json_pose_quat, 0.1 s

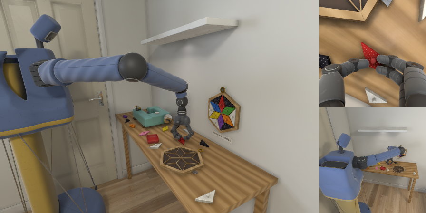R 784 -532 835, 0 0 -100, -49 87 0, 16, tips 0 -20 159, 15 19 160, -15 19 160. Base. Camera 162 -1351 1355, 47 84 -27, 87 -50 -4
{"arm": {"position": [0.784, -0.532, 0.835], "rotation": [0.001, 0.255, -0.967, -0.001], "gripper": 0.016, "thumb": [0.000, -0.020, 0.159], "index": [0.015, 0.019, 0.160], "middle": [-0.015, 0.019, 0.160]}, "base": [0.000, 0.000, 0.000]}

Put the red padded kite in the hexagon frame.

{"arm": {"gripper": 0.005, "thumb": [0.000, -0.013, 0.159], "index": [0.015, 0.014, 0.160], "middle": [-0.015, 0.014, 0.160]}}
